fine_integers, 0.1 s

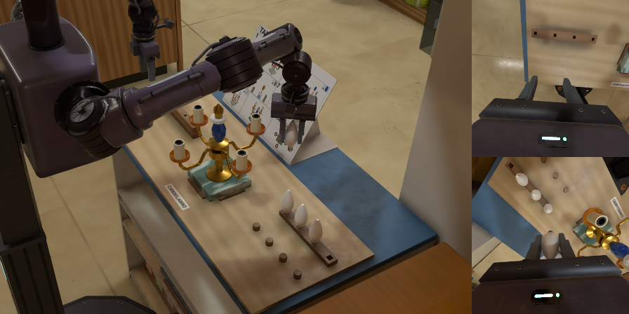R 582 -193 1058, 0 0 -100, -79 61 0, 33. L 420 363 1010, 0 0 -100, 1 -100 0, 52. Base. Camera -199 -1228 2022, 40 67 -62, 86 -50 1
58217,-19326,105831,13857,-28140,17,3337,42004,36330,100986,-31412,-132,37,5189,0,0,0

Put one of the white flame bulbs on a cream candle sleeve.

58572,-15496,106833,19678,-24522,-21,2345,42017,36371,100974,-31423,-131,38,5189,-1,2,1
